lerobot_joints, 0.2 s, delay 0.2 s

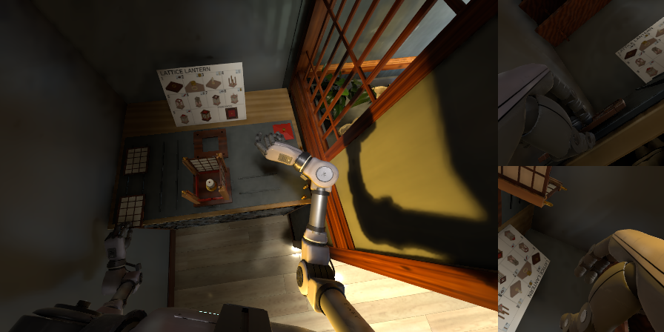R joints 8 -3 100 -110 63 36, 540 -21 353, 91 36 -22, -34 93 11, 50, tips 15 14 124, 23 79 125, 5 79 125, -11 40 66, -27 38 60. L joints -28 24 40 26 74 14, 171 566 26, 80 20 -56, -54 -13 -83, 10, tips 15 -33 124, 21 -57 126, 5 -58 125, -11 -40 66, -27 -38 59. Torso joints 642. Base. Camera 215 7 879, 36 5 -93, 13 -99 0
{"right_j1.pos": 7.8, "right_j2.pos": -3.0, "right_j3.pos": 99.8, "right_j4.pos": -110.0, "right_j5.pos": 62.8, "right_j6.pos": 36.0, "right_grip.pos": 52, "right_thumb_x.pos": 15.1, "right_thumb_y.pos": 14.2, "right_thumb_z.pos": 124.3, "right_index_x.pos": 23.4, "right_index_y.pos": 78.9, "right_index_z.pos": 125.4, "right_middle_x.pos": 5.0, "right_middle_y.pos": 79.1, "right_middle_z.pos": 125.2, "right_ring_x.pos": -11.3, "right_ring_y.pos": 40.3, "right_ring_z.pos": 66.1, "right_little_x.pos": -27.0, "right_little_y.pos": 37.6, "right_little_z.pos": 59.6, "left_j1.pos": -27.6, "left_j2.pos": 24.1, "left_j3.pos": 40.2, "left_j4.pos": 26.1, "left_j5.pos": 74.3, "left_j6.pos": 14.4, "left_grip.pos": 10, "left_thumb_x.pos": 14.8, "left_thumb_y.pos": -33.0, "left_thumb_z.pos": 124.5, "left_index_x.pos": 21.3, "left_index_y.pos": -57.4, "left_index_z.pos": 125.7, "left_middle_x.pos": 5.0, "left_middle_y.pos": -58.1, "left_middle_z.pos": 125.0, "left_ring_x.pos": -11.3, "left_ring_y.pos": -39.9, "left_ring_z.pos": 66.3, "left_little_x.pos": -27.1, "left_little_y.pos": -37.7, "left_little_z.pos": 59.3, "t1.pos": 642.0, "forward.pos": 0.0, "left.pos": 0.0, "turn_left.pos": 0.0}

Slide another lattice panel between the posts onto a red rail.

{"right_j1.pos": 7.7, "right_j2.pos": -3.0, "right_j3.pos": 99.8, "right_j4.pos": -110.0, "right_j5.pos": 62.8, "right_j6.pos": 36.0, "right_grip.pos": 52, "right_thumb_x.pos": 15.2, "right_thumb_y.pos": 14.3, "right_thumb_z.pos": 124.3, "right_index_x.pos": 23.5, "right_index_y.pos": 78.9, "right_index_z.pos": 125.4, "right_middle_x.pos": 5.0, "right_middle_y.pos": 78.5, "right_middle_z.pos": 125.2, "right_ring_x.pos": -11.5, "right_ring_y.pos": 40.3, "right_ring_z.pos": 65.3, "right_little_x.pos": -27.2, "right_little_y.pos": 37.7, "right_little_z.pos": 59.0, "left_j1.pos": -30.4, "left_j2.pos": 25.0, "left_j3.pos": 45.2, "left_j4.pos": 27.9, "left_j5.pos": 72.2, "left_j6.pos": 13.0, "left_grip.pos": 8, "left_thumb_x.pos": 14.6, "left_thumb_y.pos": -33.0, "left_thumb_z.pos": 124.7, "left_index_x.pos": 21.2, "left_index_y.pos": -54.9, "left_index_z.pos": 125.7, "left_middle_x.pos": 5.0, "left_middle_y.pos": -55.8, "left_middle_z.pos": 124.3, "left_ring_x.pos": -11.3, "left_ring_y.pos": -39.9, "left_ring_z.pos": 66.3, "left_little_x.pos": -27.3, "left_little_y.pos": -37.8, "left_little_z.pos": 59.1, "t1.pos": 642.0, "forward.pos": 0.0, "left.pos": 0.1, "turn_left.pos": 0.0}
